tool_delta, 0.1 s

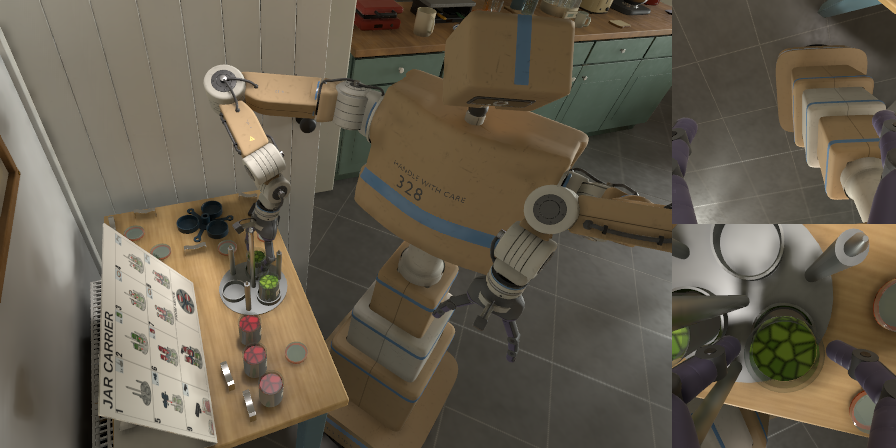R -122 888 757, -17 98 -12, -57 0 82, 63, tips 0 -40 146, 0 40 146. L 329 681 429, 0 100 0, -82 0 57, 126, tips 0 75 146, 0 -74 147. Base. Camera 955, 7 70 71, 99 -10 0

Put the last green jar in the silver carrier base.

R502500492500499503501t500499500i500500500 L500500500 B500500500
